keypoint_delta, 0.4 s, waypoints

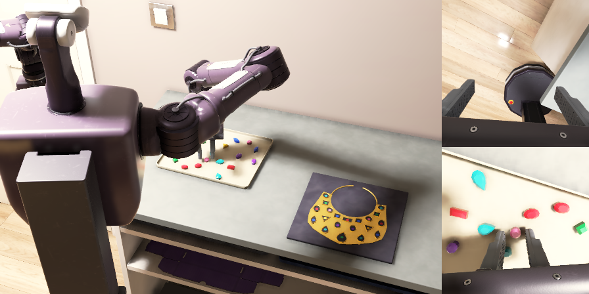R -87 1290 1569, 0 100 0, -100 0 2, 27. L -543 1120 1567, 0 100 0, 100 0 0, 110. Base. Camera 1320, -2 63 78, 100 3 0

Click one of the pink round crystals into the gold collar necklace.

R501509500 L500500500500500500500500500 B500500500
